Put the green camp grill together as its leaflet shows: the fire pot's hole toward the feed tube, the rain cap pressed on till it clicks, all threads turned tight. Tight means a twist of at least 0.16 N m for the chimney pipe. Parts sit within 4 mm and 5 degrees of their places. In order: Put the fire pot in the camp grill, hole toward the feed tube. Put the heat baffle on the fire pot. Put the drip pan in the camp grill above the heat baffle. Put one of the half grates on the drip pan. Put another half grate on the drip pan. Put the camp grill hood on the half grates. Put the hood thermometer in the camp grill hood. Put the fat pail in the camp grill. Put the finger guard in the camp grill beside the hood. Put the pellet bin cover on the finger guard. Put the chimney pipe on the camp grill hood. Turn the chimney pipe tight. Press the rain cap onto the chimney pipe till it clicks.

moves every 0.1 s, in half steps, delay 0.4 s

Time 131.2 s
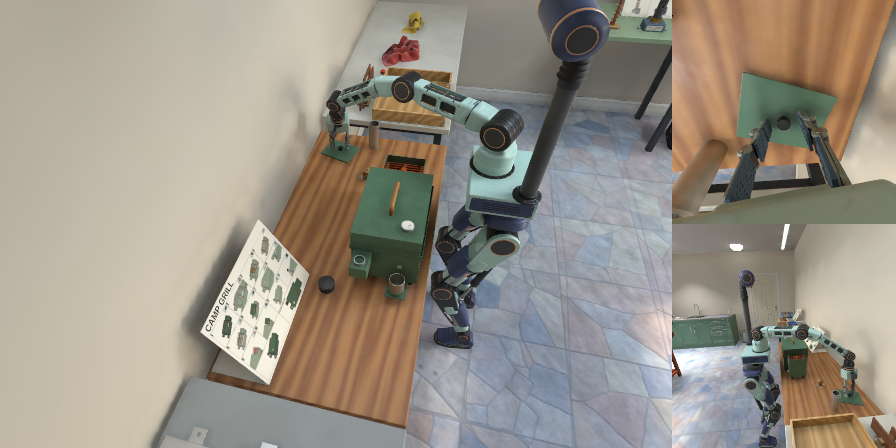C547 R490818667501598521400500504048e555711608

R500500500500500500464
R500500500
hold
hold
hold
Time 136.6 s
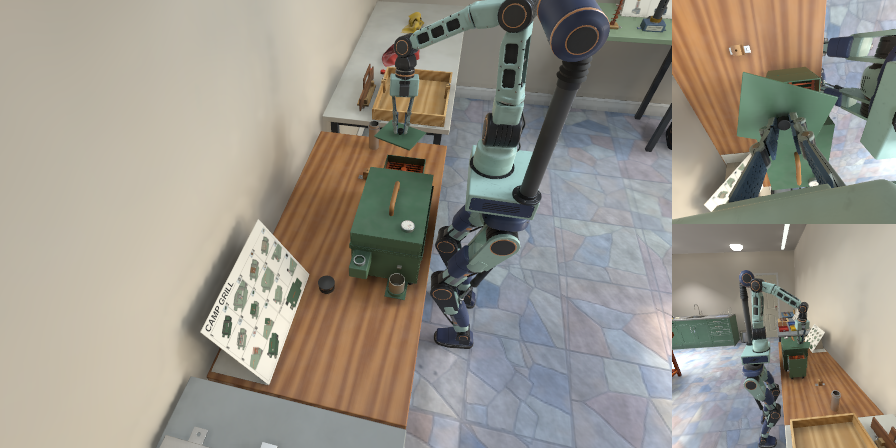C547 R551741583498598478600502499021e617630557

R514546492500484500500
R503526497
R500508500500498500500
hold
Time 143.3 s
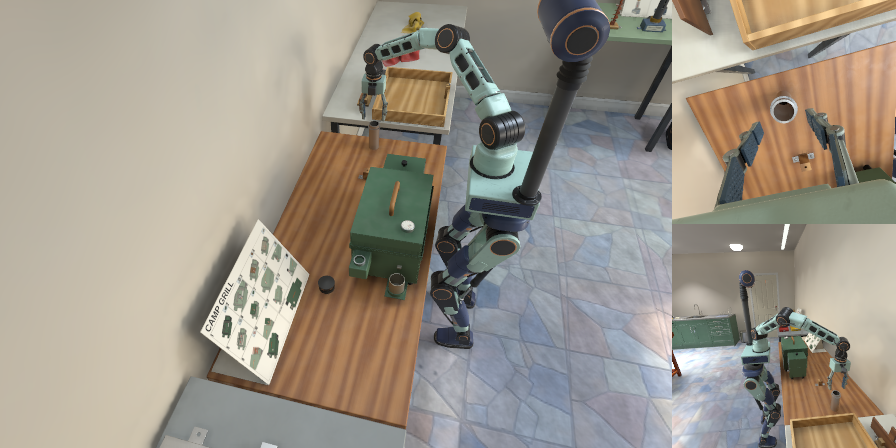C547 R529782674500600499597500476076e592678624

R500532500
R500522500
R500512500
hold
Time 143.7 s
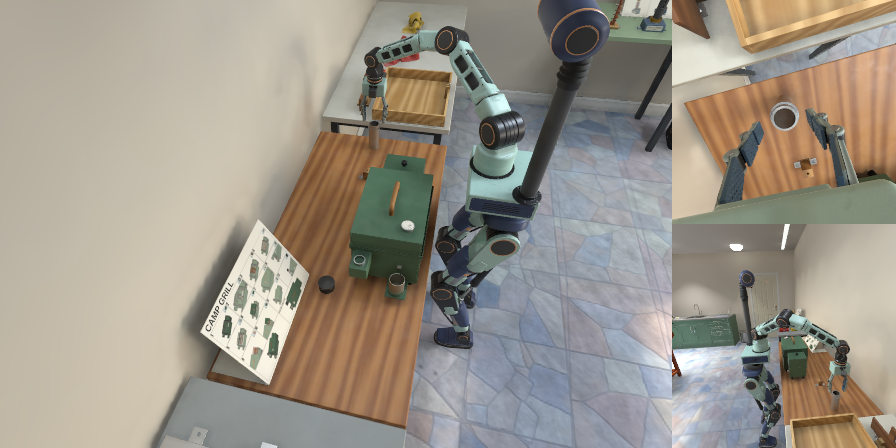C547 R530788676500600500597500475076e592682626

hold
hold
R500500500500500500460
R500500500500500500460
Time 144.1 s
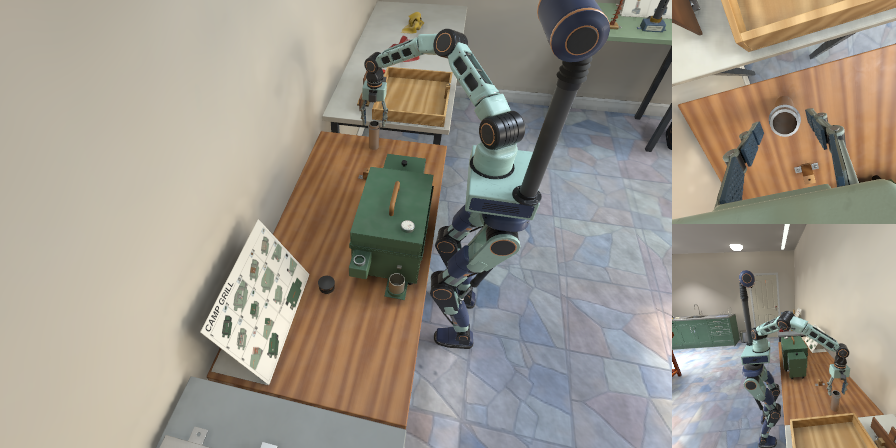C547 R529791676500600500597501475076e592683626

R500500500500500500460
R500500500500500500460
R500500500500500500460
R500500500500500500490
R500500500500500500490
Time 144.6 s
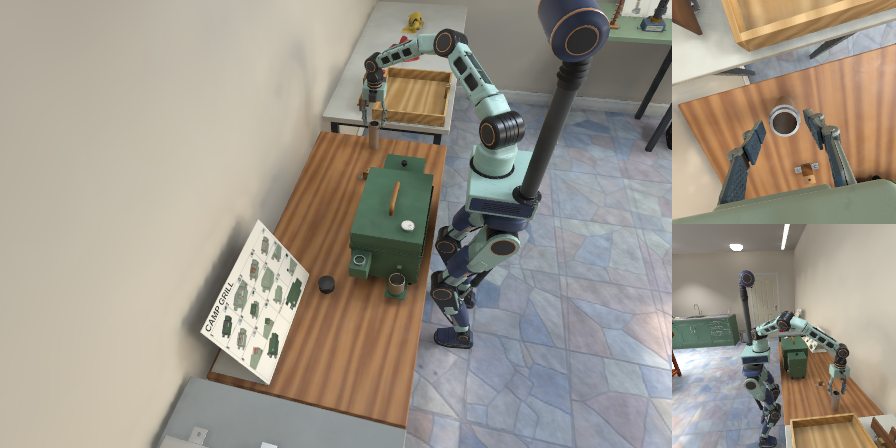C547 R529791676500600501597501475056e592683626

R500500500500500500490
hold
hold
hold
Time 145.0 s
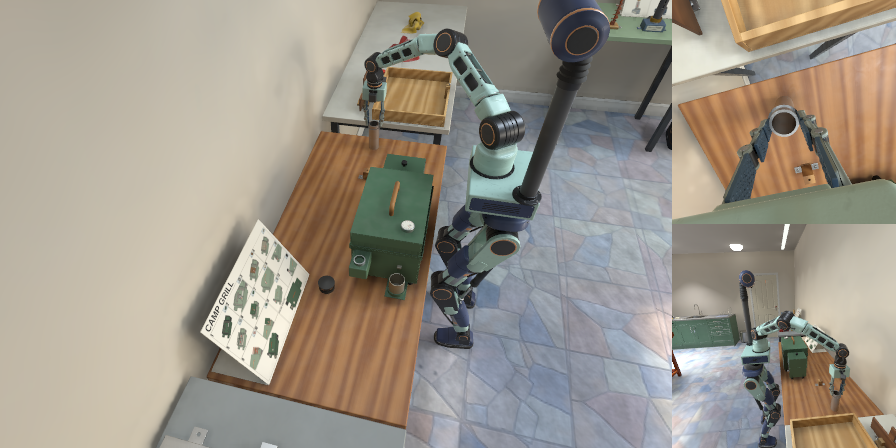C547 R530791676499600501597501475047e592683626

hold
R500476500500498500500
R498448496500496500500
R498420481500488500500
R497410464499480498500
R495410445499474498500
R493414429498470501500
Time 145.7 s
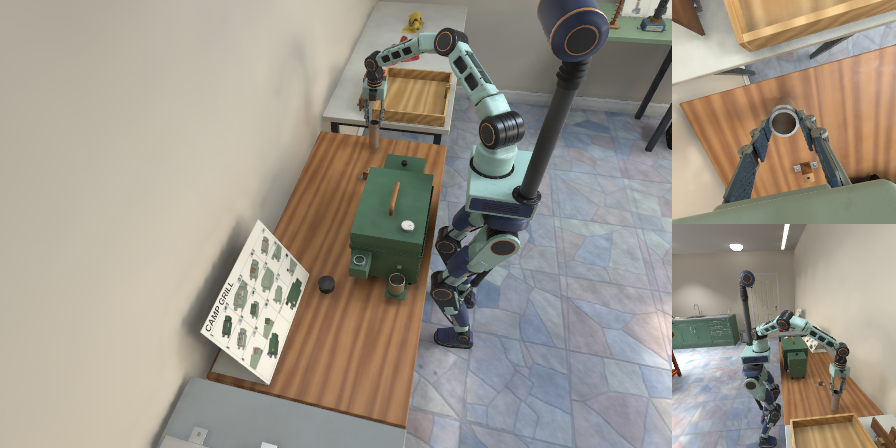C547 R529786675499600501597501476047e593680625

R494422417498470501500
R494430413497470499500
R491436406497468499500
R490442404497468499500e520452456
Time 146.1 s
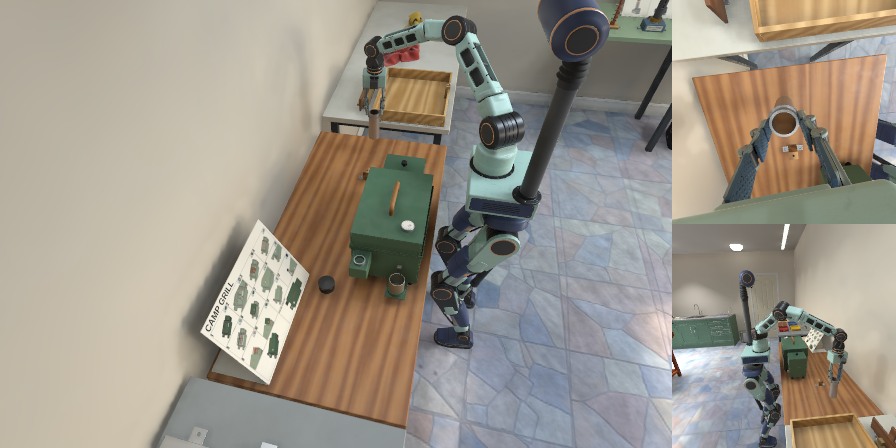C547 R529767664499600501600501495047e597666617

R492444403497470499500e520456456
R492448398497470499500e517458453
R491450395497468499500e516462452
R491452395500468500500
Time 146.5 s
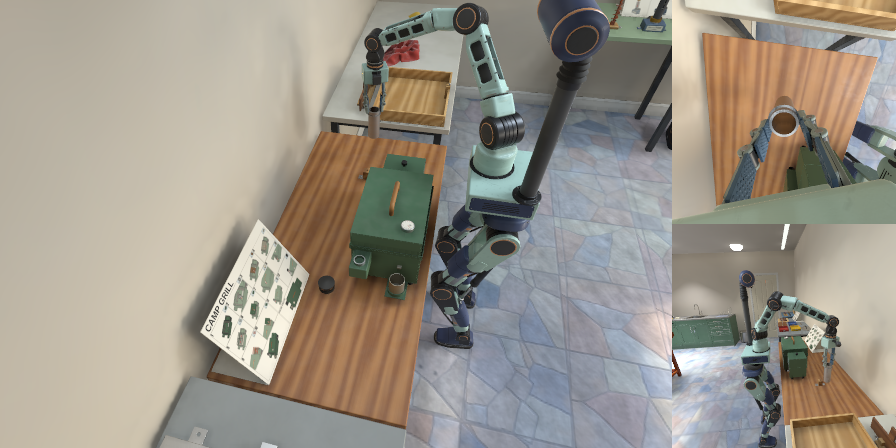C547 R527753644499600501598500519047e602653607

R492456398498470501500
R492458397497470499500
R491460395497468499500
R492462392498468501500
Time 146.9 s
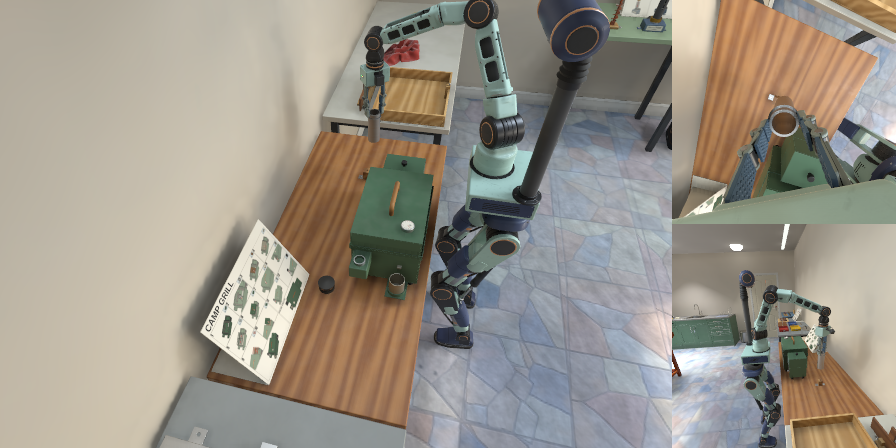C547 R526742621500600501591500541047e605644596

R492464392498468501500
R493466394499470498500
R490468393499470498500
R490470393498470501500e498492475
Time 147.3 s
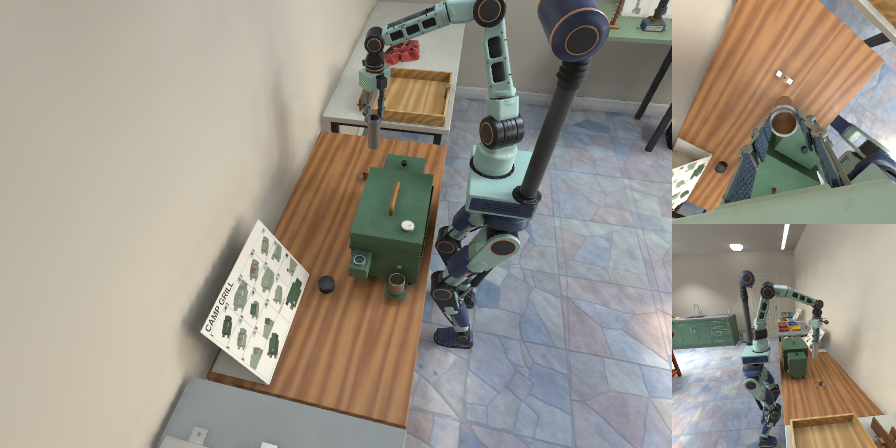C547 R524733598499600500578500562047e607638584

R491470390498468501500
R493472394497468499500
R490474393497468499500
R492476392500468500500
